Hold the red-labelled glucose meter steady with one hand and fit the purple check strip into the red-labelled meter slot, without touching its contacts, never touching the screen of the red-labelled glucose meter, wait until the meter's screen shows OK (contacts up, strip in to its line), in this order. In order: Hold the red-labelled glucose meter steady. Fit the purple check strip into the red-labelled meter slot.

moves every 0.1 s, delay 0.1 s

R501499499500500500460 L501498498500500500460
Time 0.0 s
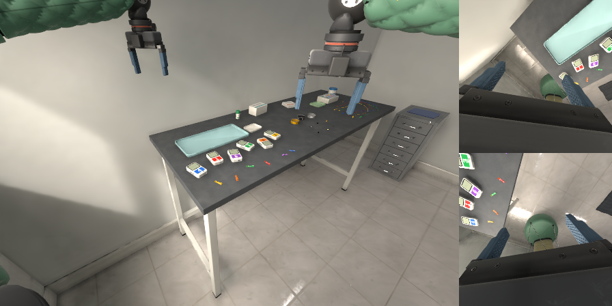C533 R559542363500600500595500470110e660504288 L428533434500600500595500470110e354502333

R501504504501503500460 L507504495499497500460
R500513513503507499460 L517513489498493501460
R500522522504511498460 L527523484496490501473
R500526526505514498460 L532528481495487501500e513498512
R500528528506515498460 L536532478494485501500e515497513
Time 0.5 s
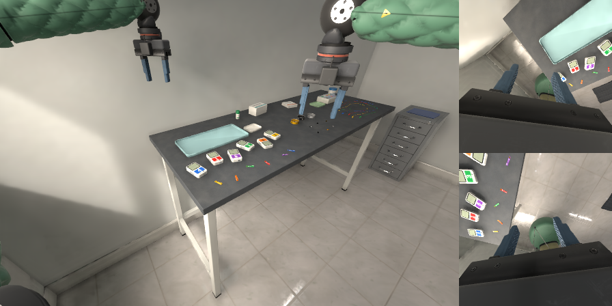C533 R559549370502600503591499459056e658506291 L436541429499600496598500481064e355503335

R500527528506515497474 L537531476494485501500e516499515
R500528528506515497500 L538532477494485500500e513510519
R499528528505516496500 L536532478494485499500e512516521
R499529528505515496500 L536533478494485499500
R500528527505515496500 L535533478494485499500
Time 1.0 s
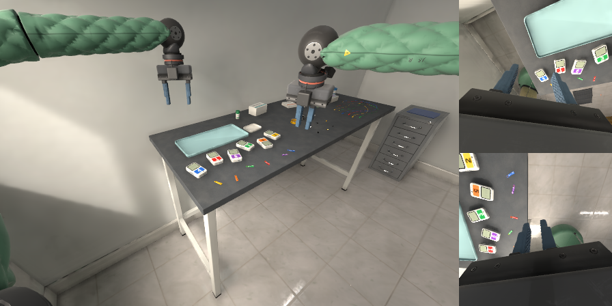C534 R558564385510599511576499435019e652508299 L455559418501599485600500508064e360505341

R501529526505515496500e481507522 L536534478494485499500e513516520
R500530525505515496500 L535533479494485498500e512520520
R499531525504515495500 L533536479494485498500
R499531524504515495500 L532537481495485497500
R500530522504514495500 L529536482495486497500
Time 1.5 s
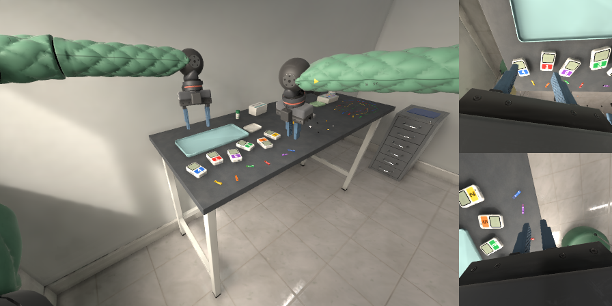C534 R558581399522597513555499417019e643511309 L473578408508597476594501535064e364512348

R500530520503513495500 L527534483495487497500
R500527516503512496500 L523529486496489497500e512510513
R501521512502510497500 L517522490497491498500
R501513507502506498500 L511514492498494499500
L505505496
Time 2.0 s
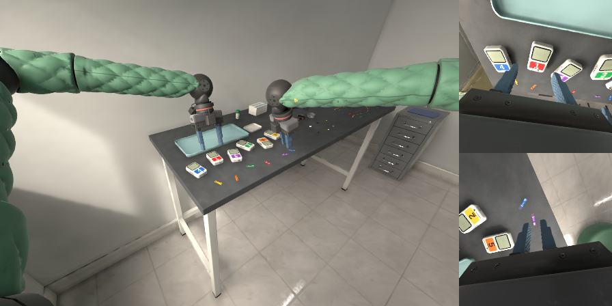C534 R558595409531594512536500407019e634516319 L485594401517594471585501553064e368516353

R500499499
R500498498500500500500
hold
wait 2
R501497498 L502497498
hold
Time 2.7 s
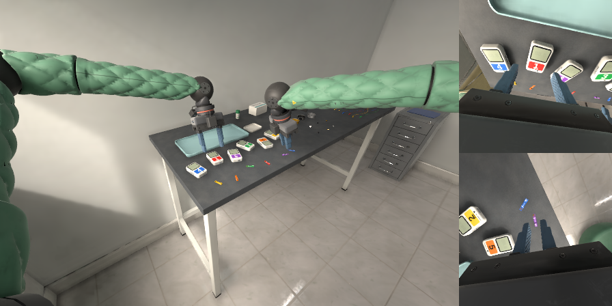C534 R558596409532594512535500406019e633517320 L485595401518594471584501554064e368517353

hold
hold
R500511501 L499510502501501499500
R501522502 L498522505501502499500
R501525502e494516510 L498525505500502500500e509511510
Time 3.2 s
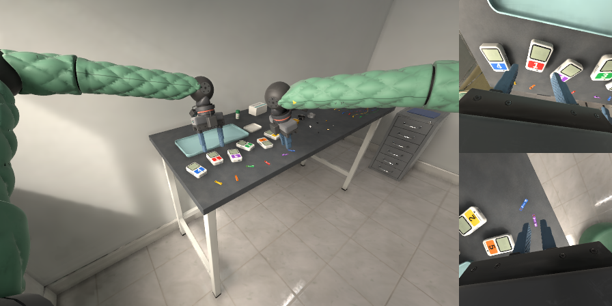C534 R558597409532594512535500406019e633518320 L485596401518594471584500554064e368518354

R501518501 L500519502500502500500
R501511499 L501511498
R501506498 L500507497
R500501498
R500500499
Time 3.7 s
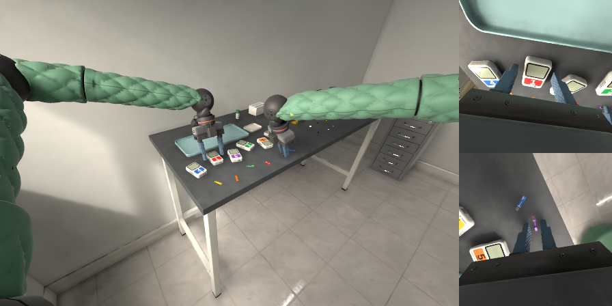C534 R558607410532594512535500406019e632522322 L485606402518594471586500551064e369521355

hold
L501499500
R500500499500501500480 L501499500500500500476
hold
hold
hold
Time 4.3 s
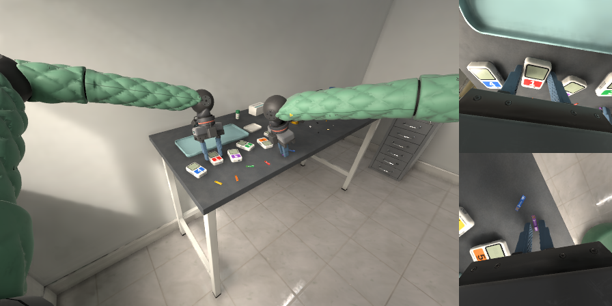C534 R558607410533594512534500406006e632522322 L485606402518594471586499551044e369522356

hold
L500498498500500500495
hold
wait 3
R496493496500496501500
R491487494500491501500
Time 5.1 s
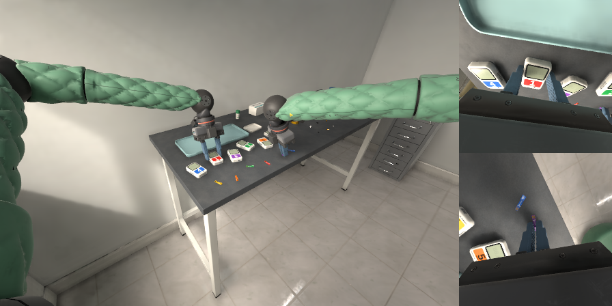C534 R558607410533594512534500406005e632522322 L485606402518594471586499551044e369522356

R485486492500486500500
R480491490500483500500
R478495488500481500500
R479497489500481500500
R478499489500481500500
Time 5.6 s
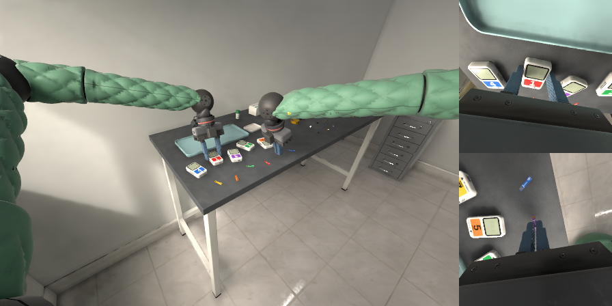C534 R550603406528594519557500418005e632519321 L485606402518594471586499551044e369522356

R478499489500481500500
R478499488500481501500e497503503
R478499488500481501500
R478498489500481500500
R478498489500481500500
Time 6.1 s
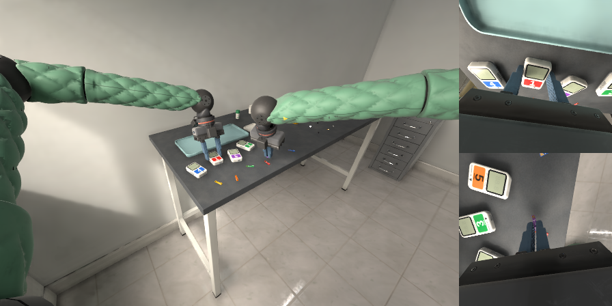C534 R538603401520594528582500442005e632519321 L485606402518594471586499551044e369522356

R478498489500481501500
R478499488500481501500
R478499488500481500500
R478499489500481500500
R477499489500481500500
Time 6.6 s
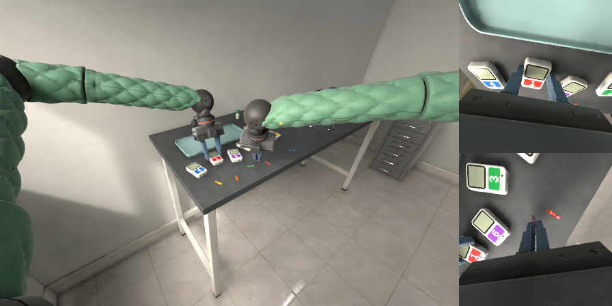C534 R526603395509594533596500474005e631520322 L485606402518594471586499551044e369522356

R478498489500482500500e493505506
R477498488500481501500e494504505
R478498489500481501500e496507505
R479499489500481500500
R478499489500481500500
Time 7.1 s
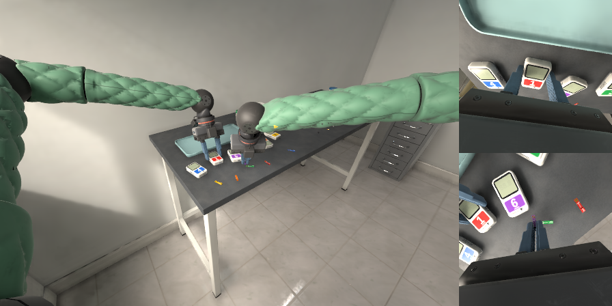C534 R514603390497594534600500508005e629521324 L485606402518594471586499551044e369522356

R477499489500481500500
R477499490500481501500
R478501493500481501500
R478502496500482500500
R482503502501488500500
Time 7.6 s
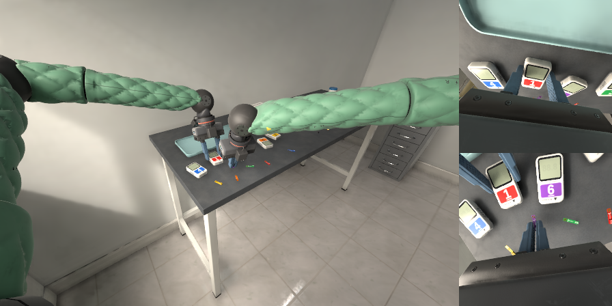C534 R502603385486594531591500542005e626524326 L485606402518594471586499551044e370522356

R487504506
R494503505500498501500
L501498499
hold
hold
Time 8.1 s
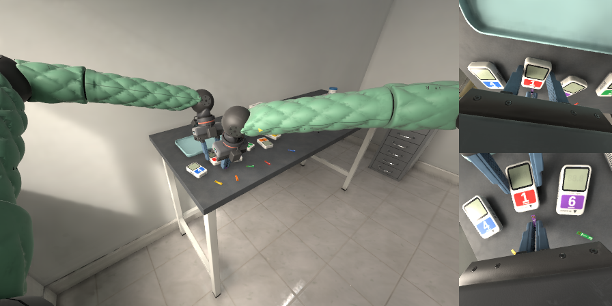C534 R496605387482594529585501552005e623527329 L485606402518594471586499551044e370522356

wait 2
R500498499
hold
R500498498
hold
R500498499
hold
R500498501
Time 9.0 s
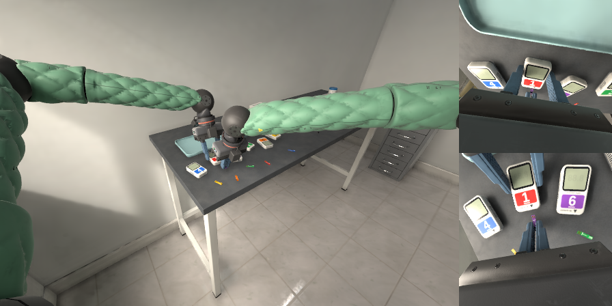C534 R496605387482594529585501552005e622527329 L485606402518594471586499551044e370522356

R499498503
R498499504
R498499505
R498498504
R499498502
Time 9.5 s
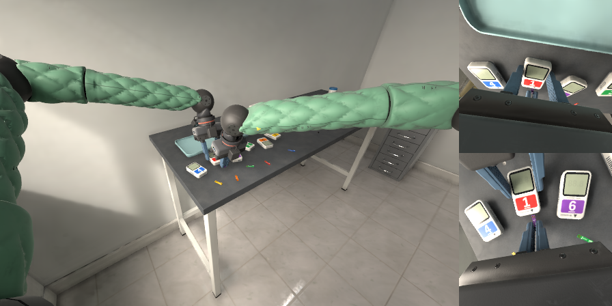C534 R495605389482594529585501552005e621527330 L485606402518594471586499551044e370522356

R499498501
hold
hold
hold
R499498501
R498498502
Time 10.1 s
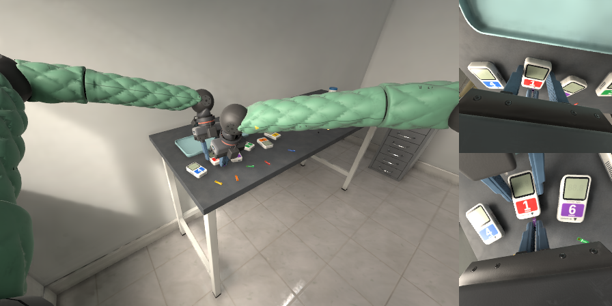C534 R495605390482594529585501552005e620528330 L485606402518594471586499551044e370522356

R498499503
R498499503501500500500
R498498503
hold
R499498501 L501498497500500500500
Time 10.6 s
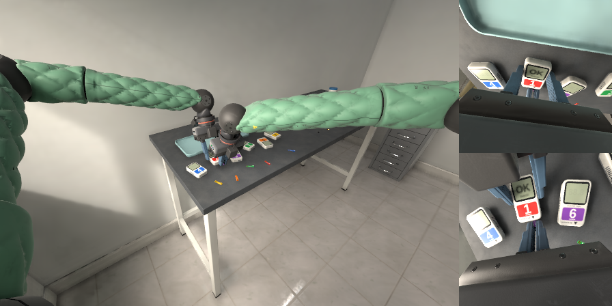C534 R494605392482594529585500552005e619528331 L485606403518594471586499551044e370522356

hold
L502499497
hold
hold
R501498499
R501498497501500500515e499502501
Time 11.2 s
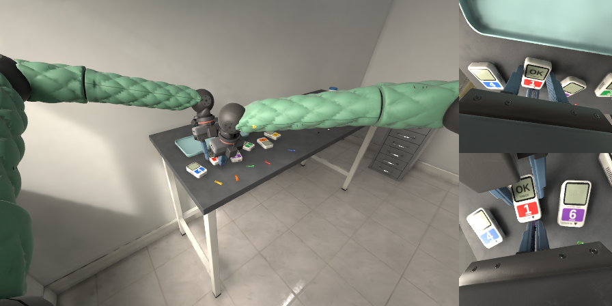C534 R494605392483594529585500552005e619528331 L485606403518594471586500551044e370521356

Re497502502
R500498498
R500498499500500501500
hold
hold
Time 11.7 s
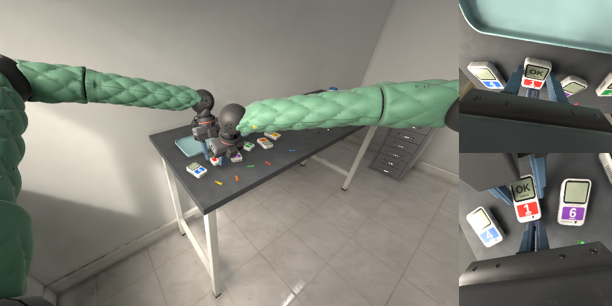C534 R494605391482594529586500552005e619527331 L485606402518594471586499551044e370522356

hold
hold
R501498498 L500498499500500500520
R504494494
R507489489
R509482485
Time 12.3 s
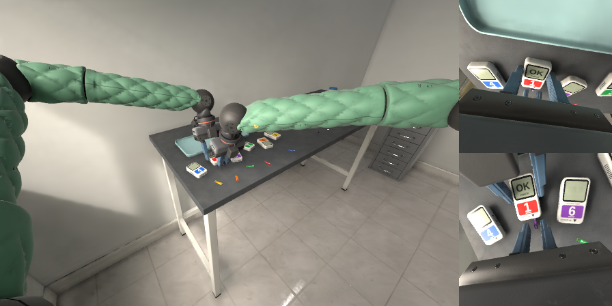C534 R495604390482594529585500552020e620527330 L485606402518594471586499551057e370522356

R511476482 L500497499
R512472480 L500488499
R511470480e511486489 L500477500
R510471483e509486490 L498465504e503489498
R509474485 L496458507e503487497
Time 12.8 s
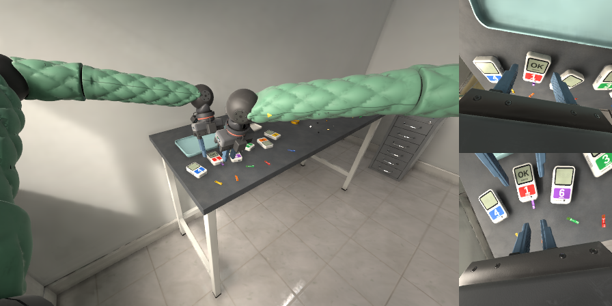C534 R500591381482594529585500552020e627519324 L485600403518594471586499551064e369520355

R508478487 L495460508e503490498
R506482489 L495468508e504493500
R503488494 L497480505e505496502
Le505501504
L500498499
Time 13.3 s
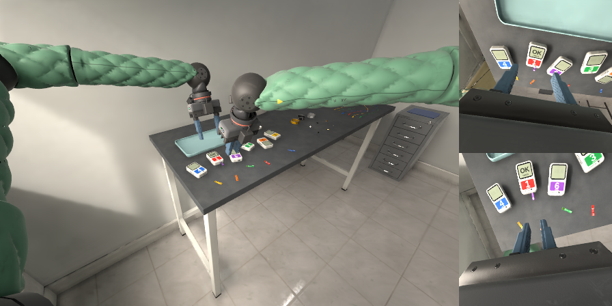C534 R503582377482594529585500552020e631513320 L482585407518594471586499551064e368514353

hold
hold
hold
R501498498
L501498498
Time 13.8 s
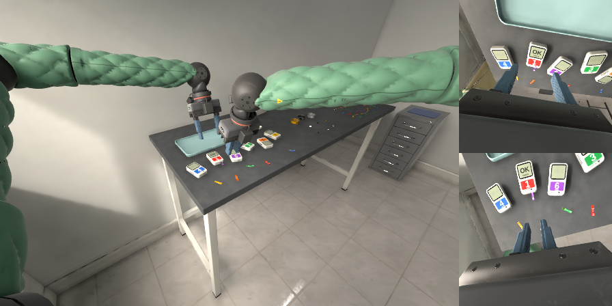C534 R503582377482594529585500552020e631513320 L482584407518594471586499551064e368514352

hold
hold
hold
hold
hold
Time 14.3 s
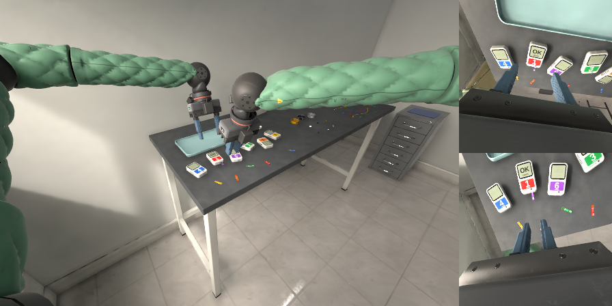C534 R503582376482594529585500552020e631513320 L483584406518594471586499551064e368514352

hold
hold
hold
hold
hold
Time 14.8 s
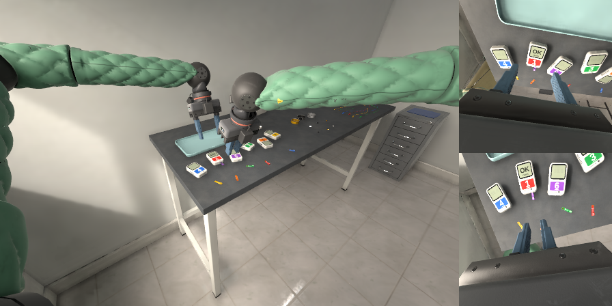C534 R503582376482594529585500552020e631513320 L483584406518594471586499551064e368514352

hold
hold
hold
hold
hold
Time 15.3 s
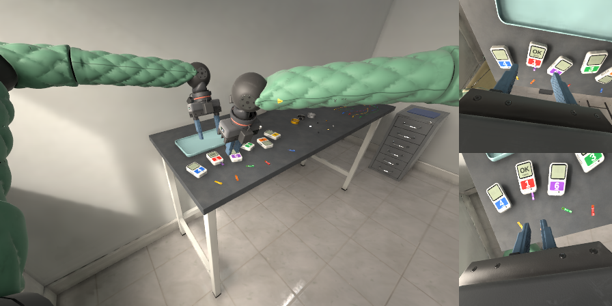C534 R503582376482594529585500552020e631513320 L483584406518594471586499551064e368514352

done
